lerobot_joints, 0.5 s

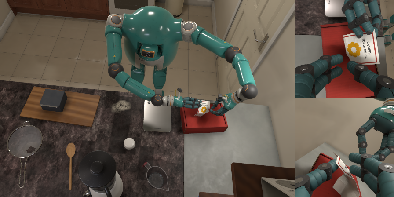R joints 92 13 -74 60 -3 29 135, 494 307 163, -6 100 -2, 81 6 58, 16, tips 0 -18 146, 12 15 147, -12 15 147. L joints 93 74 -62 53 121 -102 6, 543 384 185, -2 -49 -87, -100 3 1, 6, tips 0 12 145, 12 -11 146, -12 -11 147. Torso joints 466. Base. Camera 1223 34 1317, -53 -1 -85, -9 100 4
{"right_j1.pos": 92.3, "right_j2.pos": 13.3, "right_j3.pos": -73.6, "right_j4.pos": 59.9, "right_j5.pos": -2.7, "right_j6.pos": 28.9, "right_j7.pos": 135.4, "right_grip.pos": 12, "right_thumb_x.pos": 0.0, "right_thumb_y.pos": -18.0, "right_thumb_z.pos": 146.2, "right_index_x.pos": 11.5, "right_index_y.pos": 14.6, "right_index_z.pos": 146.6, "right_middle_x.pos": -11.5, "right_middle_y.pos": 15.0, "right_middle_z.pos": 146.6, "left_j1.pos": 93.0, "left_j2.pos": 74.0, "left_j3.pos": -62.2, "left_j4.pos": 53.3, "left_j5.pos": 121.0, "left_j6.pos": -102.4, "left_j7.pos": 6.3, "left_grip.pos": 5, "left_thumb_x.pos": 0.0, "left_thumb_y.pos": 12.0, "left_thumb_z.pos": 145.4, "left_index_x.pos": 11.5, "left_index_y.pos": -10.8, "left_index_z.pos": 146.4, "left_middle_x.pos": -11.5, "left_middle_y.pos": -11.1, "left_middle_z.pos": 146.6, "t1.pos": 466.0, "forward.pos": 0.0, "left.pos": 0.0, "turn_left.pos": 0.0}

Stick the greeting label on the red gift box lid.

{"right_j1.pos": 90.5, "right_j2.pos": 8.8, "right_j3.pos": -70.6, "right_j4.pos": 52.4, "right_j5.pos": -2.8, "right_j6.pos": 32.0, "right_j7.pos": 131.1, "right_grip.pos": 11, "right_thumb_x.pos": 0.0, "right_thumb_y.pos": -16.0, "right_thumb_z.pos": 145.2, "right_index_x.pos": 11.5, "right_index_y.pos": 15.3, "right_index_z.pos": 147.2, "right_middle_x.pos": -11.5, "right_middle_y.pos": 14.6, "right_middle_z.pos": 147.1, "left_j1.pos": 92.9, "left_j2.pos": 74.0, "left_j3.pos": -62.2, "left_j4.pos": 53.4, "left_j5.pos": 121.0, "left_j6.pos": -102.3, "left_j7.pos": 6.4, "left_grip.pos": 5, "left_thumb_x.pos": 0.0, "left_thumb_y.pos": 12.9, "left_thumb_z.pos": 145.7, "left_index_x.pos": 11.5, "left_index_y.pos": -11.2, "left_index_z.pos": 146.5, "left_middle_x.pos": -11.5, "left_middle_y.pos": -11.2, "left_middle_z.pos": 146.9, "t1.pos": 466.0, "forward.pos": 0.0, "left.pos": 0.1, "turn_left.pos": 0.0}
